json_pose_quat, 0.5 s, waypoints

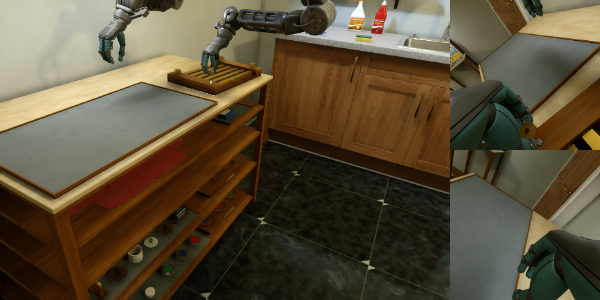R 384 -222 976, 0 0 -100, 100 -1 0, 26, tips 15 27 124, 24 67 125, 6 67 125, -10 40 66. L 84 -7 917, -1 0 -100, -100 6 1, 21, tips 15 -28 124, 24 -64 126, 6 -64 125, -11 -44 55. Base. Camera 1091 824 1295, -70 -51 -50, -61 79 5
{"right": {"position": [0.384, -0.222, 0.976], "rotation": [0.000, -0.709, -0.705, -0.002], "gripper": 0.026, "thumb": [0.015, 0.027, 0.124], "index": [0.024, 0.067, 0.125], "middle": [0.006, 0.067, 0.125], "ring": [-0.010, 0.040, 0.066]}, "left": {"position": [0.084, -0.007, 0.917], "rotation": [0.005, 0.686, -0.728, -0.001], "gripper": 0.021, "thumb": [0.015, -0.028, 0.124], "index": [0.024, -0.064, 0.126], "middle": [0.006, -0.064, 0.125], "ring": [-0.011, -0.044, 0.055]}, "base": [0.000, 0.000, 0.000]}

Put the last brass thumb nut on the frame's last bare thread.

{"right": {"position": [0.384, -0.222, 0.977], "rotation": [0.000, -0.706, -0.708, -0.002], "index": [0.024, 0.068, 0.126], "middle": [0.006, 0.067, 0.126]}, "left": {"position": [0.085, -0.005, 0.891], "rotation": [0.021, 0.680, -0.733, 0.018], "gripper": 0.007, "thumb": [0.018, -0.044, 0.120], "index": [0.023, -0.056, 0.123], "middle": [0.006, -0.057, 0.123]}}
